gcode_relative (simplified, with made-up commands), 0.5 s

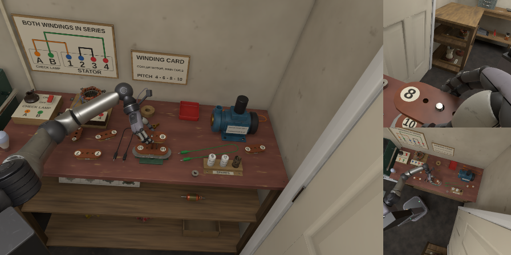R 17 -622 138, -49 -39 -78, -57 82 -5, 43, tips 14 11 105, 20 69 105, 5 65 105, -9 36 47. Base. Camera -467 -92 921, 36 -61 -71, -80 -60 12

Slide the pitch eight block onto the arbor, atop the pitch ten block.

G91 G1 X0.3 Y0.5 Z-11.4 A-0.8 B0.1 C0.0 S28.6
